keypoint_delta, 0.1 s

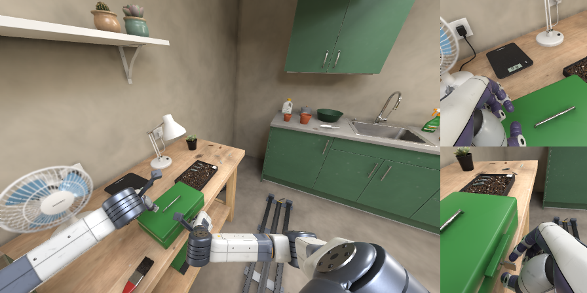R -122 602 381, -55 76 34, 52 0 85, 9, tips 15 29 125, 15 64 125, 6 44 74, -10 40 66, -22 39 60. L -255 469 367, 25 91 35, 82 0 -57, 6, tips 18 -32 106, 18 -63 108, 6 -43 74, -10 -40 66, -22 -39 59. Base. Camera 634, 0 50 87, 100 0 0

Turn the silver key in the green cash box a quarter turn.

R500500500504500507496500493t500506500i500496501m500500499r500500500l500500500 L503501505500502495493502500t500500500i500500500m499500500r500500500l500500500 B500500500
